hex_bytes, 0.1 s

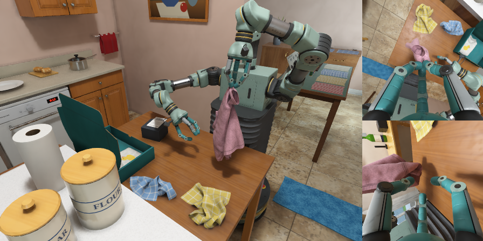R 54 566 854, 65 57 -50, -9 71 70, 40, tips 0 -28 147, 24 14 147, -24 14 146. L 195 279 764, -16 97 -21, -91 -22 -35, 0, tips 0 8 147, 4 -6 148, -6 -5 147. Base. Camera 710, -1 50 87, 100 1 0

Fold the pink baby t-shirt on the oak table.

800800800800800800B7C800800800800800800800800800800800800800800800ABB800800800800800800800800800800800800
